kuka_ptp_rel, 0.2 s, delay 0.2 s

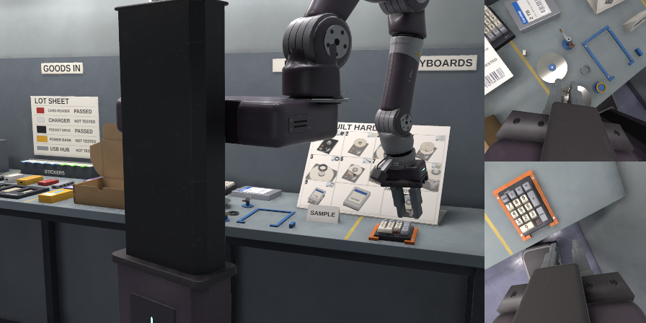R joints 20 29 57 104 -1 -29 -18, 340 -288 947, 30 -10 -95, -3 -100 9, 28. L joints 56 9 89 68 73 36 -154, 327 353 981, 48 -28 -83, -51 -86 0, 17. Torso joints 895. Base. Camera -818 -695 1245, 78 61 -15, 61 -79 0

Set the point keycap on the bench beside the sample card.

R: PTP_REL {A1 -0.03, A2 -0.07, A3 0.05, A4 0.09, A5 0.04, A6 -0.09, A7 0.00}
L: PTP_REL {A1 0.10, A2 0.02, A3 -0.01, A4 0.00, A5 -0.07, A6 0.05, A7 -0.03}
L: GRIP(13.1)
SET_base({forward 14.0, left -34.5, turn_left 0.27})
